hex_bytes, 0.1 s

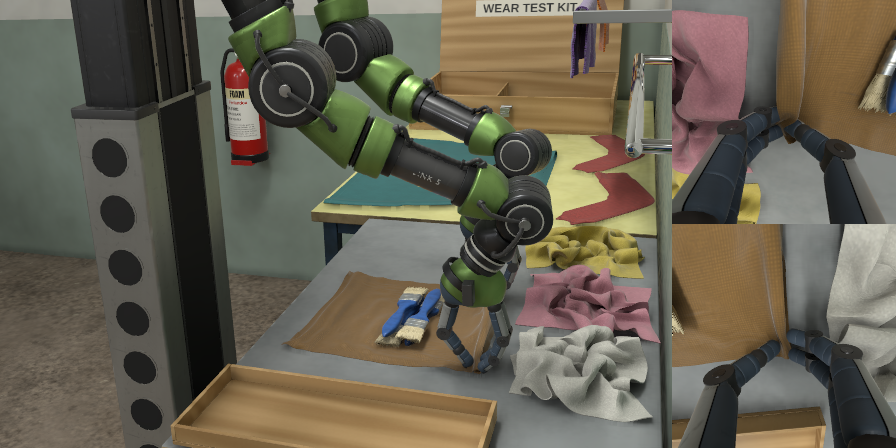R 171 587 1048, 4 100 -2, 95 -4 -32, 7, tips 0 -13 145, 12 12 147, -12 12 147. L 242 580 1280, 13 99 -4, -94 14 32, 0, tips 0 6 146, 12 -4 147, -12 -6 147. Base. Camera 1405, -2 34 94, 100 5 0

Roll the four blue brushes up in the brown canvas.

800800800800800800FFF80080D7FF8007EE8018007EE801800800800800800800FFF800800800800800800800800800800800800
